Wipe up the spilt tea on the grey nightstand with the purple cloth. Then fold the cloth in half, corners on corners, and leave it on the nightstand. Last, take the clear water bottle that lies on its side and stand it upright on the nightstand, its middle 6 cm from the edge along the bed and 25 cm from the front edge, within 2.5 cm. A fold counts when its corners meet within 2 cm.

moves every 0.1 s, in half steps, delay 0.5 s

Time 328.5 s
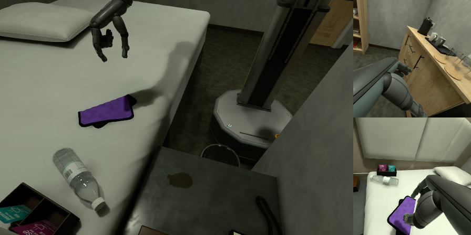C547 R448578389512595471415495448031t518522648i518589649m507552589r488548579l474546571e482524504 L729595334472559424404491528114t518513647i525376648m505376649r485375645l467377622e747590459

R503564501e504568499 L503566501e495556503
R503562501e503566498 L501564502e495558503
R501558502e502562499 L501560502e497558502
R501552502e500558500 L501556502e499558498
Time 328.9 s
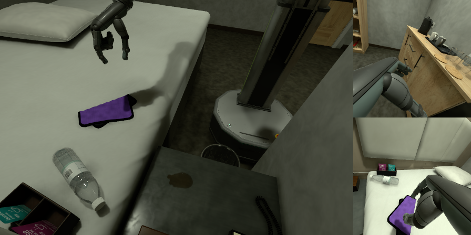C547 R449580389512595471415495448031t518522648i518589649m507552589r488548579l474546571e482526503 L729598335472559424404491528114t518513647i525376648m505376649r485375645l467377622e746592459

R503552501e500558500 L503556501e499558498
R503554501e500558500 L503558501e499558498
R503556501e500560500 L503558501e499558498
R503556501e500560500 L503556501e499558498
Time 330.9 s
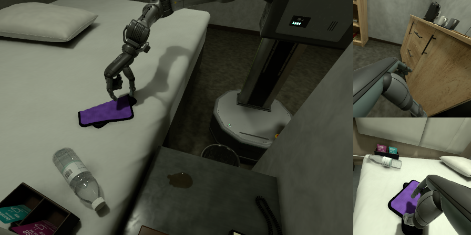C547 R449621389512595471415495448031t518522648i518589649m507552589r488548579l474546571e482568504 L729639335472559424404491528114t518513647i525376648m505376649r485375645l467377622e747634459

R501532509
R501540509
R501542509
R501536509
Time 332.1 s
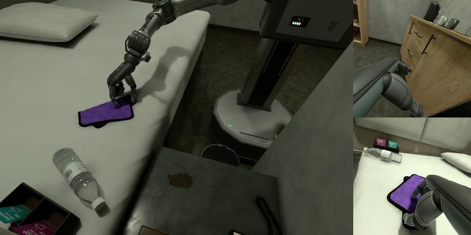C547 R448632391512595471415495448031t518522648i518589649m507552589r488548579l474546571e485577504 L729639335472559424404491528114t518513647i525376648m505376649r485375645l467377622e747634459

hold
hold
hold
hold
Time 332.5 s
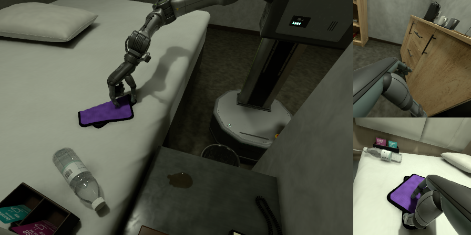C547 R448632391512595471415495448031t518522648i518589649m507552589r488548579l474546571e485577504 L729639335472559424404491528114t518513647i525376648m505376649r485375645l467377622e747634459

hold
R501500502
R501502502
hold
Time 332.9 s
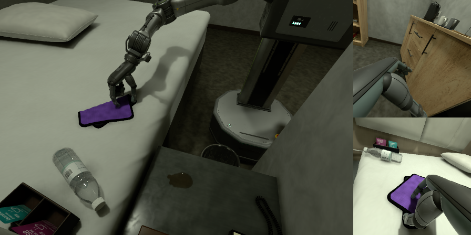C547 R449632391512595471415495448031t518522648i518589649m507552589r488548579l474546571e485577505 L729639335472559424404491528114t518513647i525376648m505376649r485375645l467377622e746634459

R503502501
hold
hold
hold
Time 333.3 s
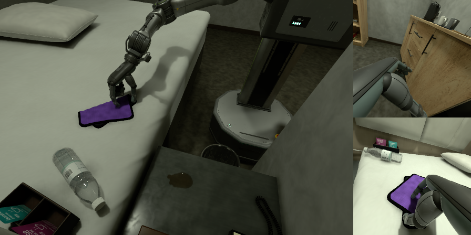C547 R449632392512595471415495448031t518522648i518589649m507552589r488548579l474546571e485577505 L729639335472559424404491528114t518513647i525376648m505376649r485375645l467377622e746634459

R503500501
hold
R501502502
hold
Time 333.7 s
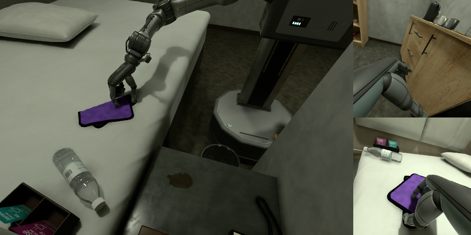C547 R449633392512595471415495448031t518522648i518589649m507552589r488548579l474546571e486577505 L729639335472559424404491528114t518513647i525376648m505376649r485375645l467377622e746634459

R500504500
hold
hold
R503502501
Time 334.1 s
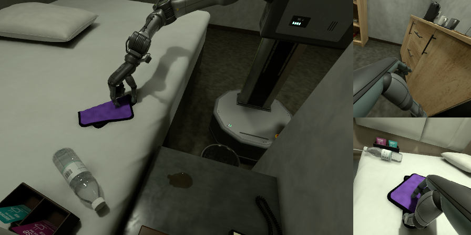C547 R449633392512595471415495448031t518522648i518589649m507552589r488548579l474546571e486577504 L729639335472559424404491528114t518513647i525376648m505376649r485375645l467377622e746634459

hold
hold
hold
hold
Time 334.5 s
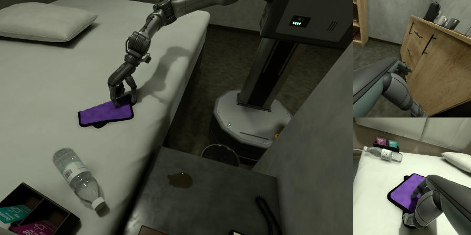C547 R449633392512595472415495448031t518522648i518589649m507552589r488548579l474546571e486578504 L729639335472559424404491528114t518513647i525376648m505376649r485375645l467377622e746634459

R501504502
hold
hold
hold
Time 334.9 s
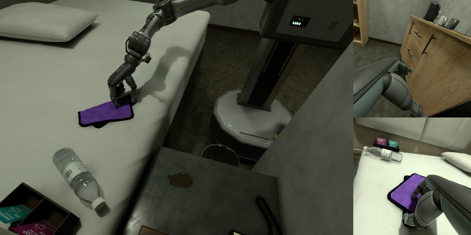C547 R449633392512595472415495448031t518522648i518589649m507552589r488548579l474546571e486578504 L729639335472559424404491528114t518513647i525376648m505376649r485375645l467377622e746634459

hold
hold
Rt500503500i500496500
R503502501t500505500i500495500
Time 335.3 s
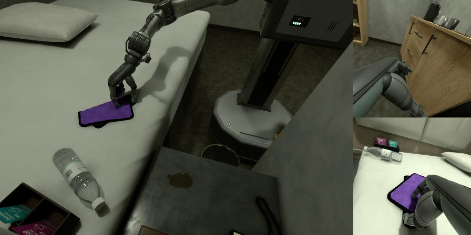C547 R449633392512595472415495448031t518522648i518589649m507552589r488548579l474546571e486578504 L729639335472559424404491528114t518513647i525376648m505376649r485375645l467377622e746634459

Ri500495500
Ri500494500
R500504500t500505500i500494500
Rt500505500i500494500
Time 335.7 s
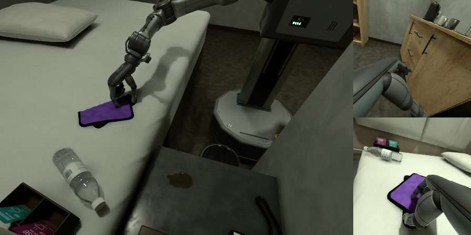C547 R449633392512595472415495448031t518522648i518589649m507552589r488548579l474546571e486578504 L729639335472559424404491528114t518513647i525376648m505376649r485375645l467377622e746634459

Rt500501500i500493500
Ri500493500
Ri500492499 L500500500
Ri500492499
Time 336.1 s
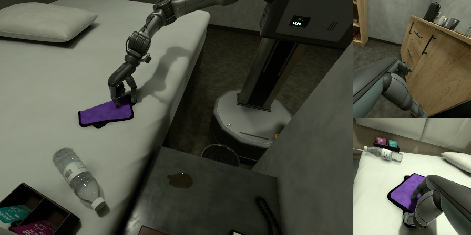C547 R449633392512595472415496448027t518523648i518585650m507552589r488548579l474546571e486578504 L729639335472559424404491528114t518513647i525376648m505376649r485375645l467377622e746634459

R503502501i500492499
hold
R501504502i501494500
Ri501494500
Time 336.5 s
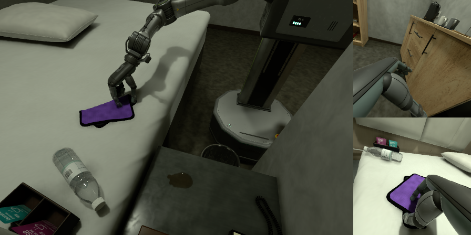C547 R449633391512595472415495448026t518522648i518579650m507552589r488548579l474546571e486578504 L729639335472559424404491528114t518513647i525376648m505376649r485375645l467377622e746634459

Ri501494500
Ri501492500
Ri501492499
R503502501i501491498
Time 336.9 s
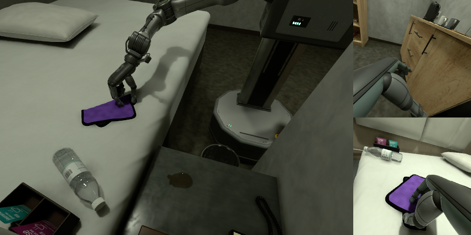C547 R449633391512595472415495448022t518522648i518573650m507552589r488548579l474546571e486578504 L729639335472559424404491528114t518513647i525376648m505376649r485375645l467377622e746634459

R503504501t500505499i501494498
Rt500511498i501491497m500500498r500500499l501500499
Rt501517497i502487495m500500496r500500496l501500497
Rt501519496i503484494
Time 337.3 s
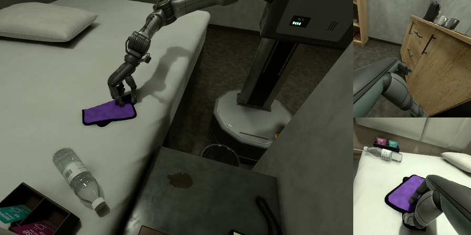C547 R449633391512595472415495448020t518522648i519568651m507552589r488548579l474546571e486578504 L729639335472559424404491528114t518513647i525376648m505376649r485375645l467377622e746634459

Rm500500496r500500496l501501497
Rt500513498m500500496r500500497l501501497
Ri501489496r500500497l501501497
Rt500514497m501500496r500500497l500500497
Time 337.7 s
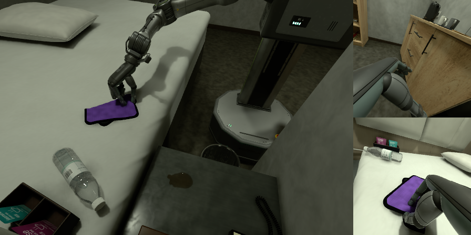C547 R449633391512595472415495448011t518527647i520559648m507552588r488548578l475546571e486578504 L729639335472559424404491528114t518513647i525376648m505376649r485375645l467377622e746634459

Rt500515497i500487494m501500496r500501497l500500497
Rt500517496i500487494r500501497
Rm500500497r500501497l500501497
R500502500t500517496m500501497r500501497
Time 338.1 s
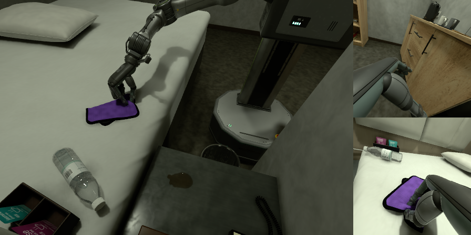C547 R449633391512595471415495448004t519532647i523555647m507552582r488548573l475547567e486578504 L729639335472559424404491528114t518513647i525376648m505376649r485375645l467377622e746634459

hold
Rm500501498r499502498l500501499
Rt502517496m500501499
R500494500l500501499
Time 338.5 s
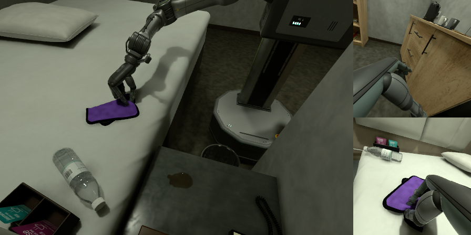C547 R449633391512595471415495448002t518533647i522554647m508552578r489548570l475547563e486578504 L729639335472559424404491528114t518513647i525376648m505376649r485375645l467377622e746634459

R497488499r500501499
R493472497
R491452494t502517496
R486426490
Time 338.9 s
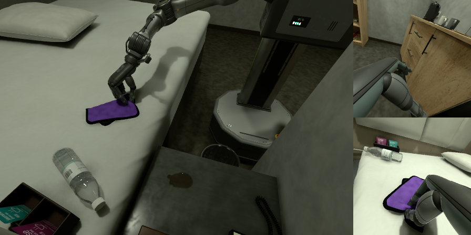C547 R449633391512595471415495448003t518533647i521555647m508553575r488550567l474549561e486578504 L729639335472559424404491528114t518513647i525376648m505376649r485375645l467377622e746634459

R477406484
R468390478 L503500501
R460380472
R454376466
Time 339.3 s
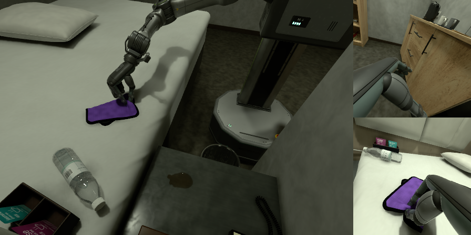C547 R448631391512595471415495448003t517533648i521555648m508554575r488551566l474550560e485577504 L729639335472559424404491528114t518513647i525376648m505376649r485375645l467377622e746634459

R446374462
R443378454
R442384449
R457400439
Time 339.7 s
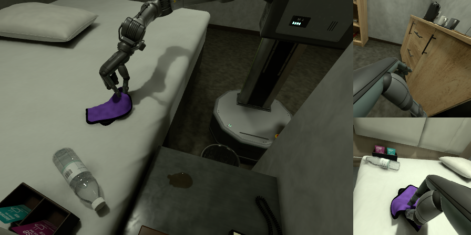C547 R444617388512595471415495448003t517534648i521555648m508554575r488551566l474550560e481567502 L729639335472559424404491528114t518513647i525376648m505376649r485375645l467377622e746634459

R480420429
R509446415
R539470402
R562488391
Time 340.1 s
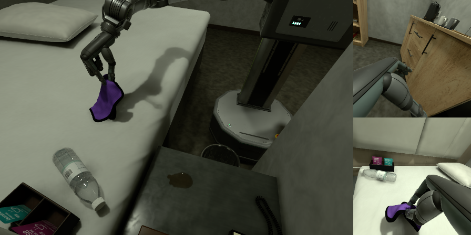C547 R435598382512595472415495448003t517534648i521555648m508554575r488551566l474550560e477556495 L729639335472559424404491528114t518513647i525376648m505376649r485375645l467377622e746634459

R577498384
R583502383498500501500
R586504380
R587506382
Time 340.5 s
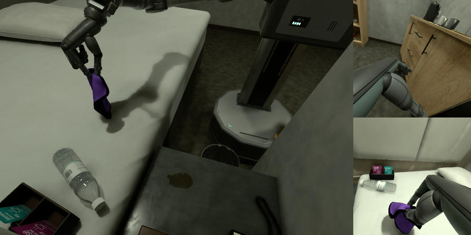C547 R432586370513595472415496448003t517534648i521555648m508554575r488551566l474550560e476557480 L729639334472559424404491528114t518513647i525376648m505376649r485375645l467377622e746634459

R587506382
R587508382
R589506381
R589506381
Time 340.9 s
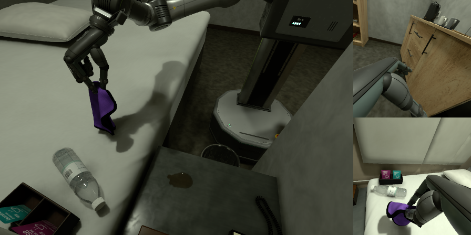C547 R443586352512595471415495448003t517534648i521555648m508554575r488551566l474550560e480568460 L729639334472559424404491528114t518513647i525376648m505376649r485375645l467377622e746634459

R589506381
R586508383
R584512387
R577524399
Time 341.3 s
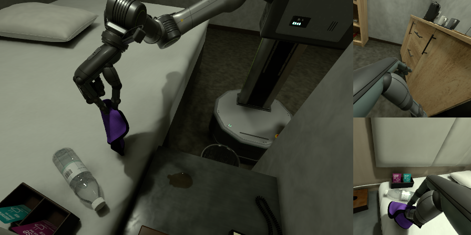C547 R456588332512595471415495448003t517534648i521555648m508554575r488551566l474550560e489576439 L729639334472559424404491528114t518513647i525376648m505376649r485375645l467377622e746634459

R565544414
R547568437
R531594460
R518608481
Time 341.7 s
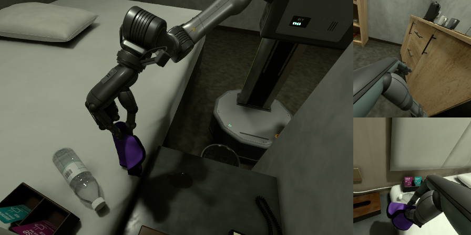C547 R469589313513595471415496448003t517534648i521555648m508554575r488551566l474550560e502579419 L729639334472559424404491528114t518513647i525376648m505376649r485375645l467377622e746634459

R512616497
R517610511497500499500
R526602521494500499500
R543590532492500496500
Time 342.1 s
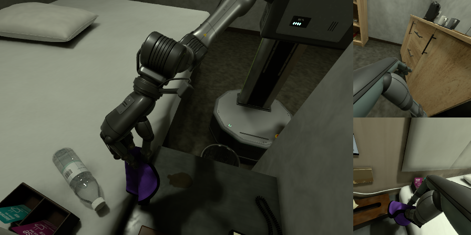C547 R479597299512595471415495448003t517534648i521555648m508554575r488551566l474550560e514581406 L729639334472559424404491528114t518513647i525376648m505376649r485375645l467377622e746634459

R558582541489500495500
R568576548488500493500
R574572554487500492500
R581566557483500489500
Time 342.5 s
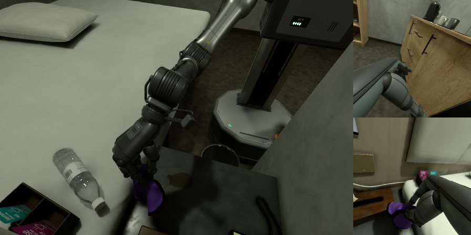C547 R482615298513595471415495448003t517534648i521555648m508554575r488551566l474550560e519589407 L729639334472559424404491528114t518513647i525376648m505376649r485375645l467377622e746634459

R582562558480500487500
R582556558477500484500
R580552560473500482500
R577550559473500482500
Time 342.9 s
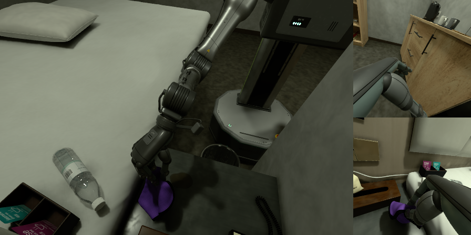C547 R491629304515593466415494448003t517534648i521555648m508554575r488551566l474550560e523602416 L729639334472559424404490528114t518513647i525376648m505376649r485375645l467377622e746634459

R572550558475500483500
R564550553480500484500
R554552548485502488500
R543552546
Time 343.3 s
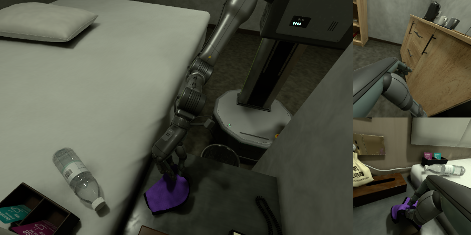C547 R504638312521587456414494449003t517534648i521556648m508554575r488551566l474550560e530616430 L729639334472559424404490528114t518513647i525376648m505376649r485375645l467377622e746634459

R532552541497504499500
R522550541504506502500
R513548537509506506500
R507546536513506506500
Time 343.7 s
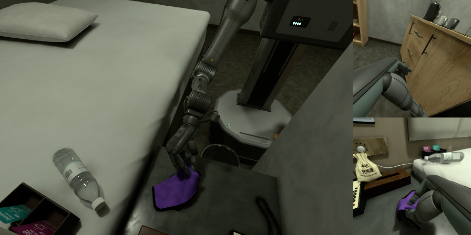C547 R516646321528579445414495450003t517534648i521556648m508554575r488551566l474550560e537627445 L729639334472559424404490528114t518513647i525376648m505376649r485375645l467377622e746634459

R501540531514504507500
R499532527514504507500
R499522520512504507500
R499514513
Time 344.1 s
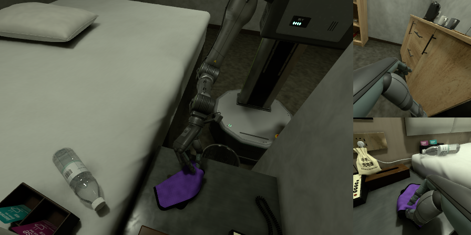C547 R521655327527578443412495452003t517534648i521556648m508554575r488551566l474550560e545632453 L729639334472559424404490528114t518513647i525376648m505376649r485375645l467377622e746634459

R500506507505502504500
hold
hold
hold
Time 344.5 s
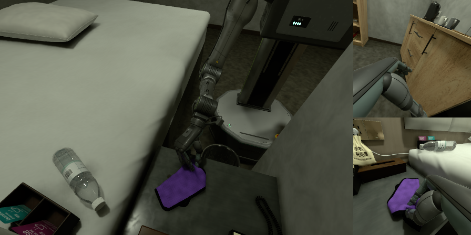C547 R521662332522583449411496454002t517534648i521556648m508554575r488551566l474550560e549634455 L729639334472559424404490528114t518513647i525376648m505376649r485375645l467377622e746634459

hold
R496498501504500502500
R487498499508500504500
R477498498514500507500
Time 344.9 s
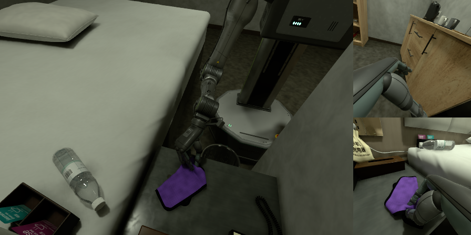C547 R521663333520585451411495455002t517534648i521556648m508554575r488551566l474550560e550635455 L729639334472559424404490528114t518513647i525376648m505376649r485375645l467377622e746634459

R468500495521500510500
R455500497525500512500
R443500494526500514500
R433500496523500513500
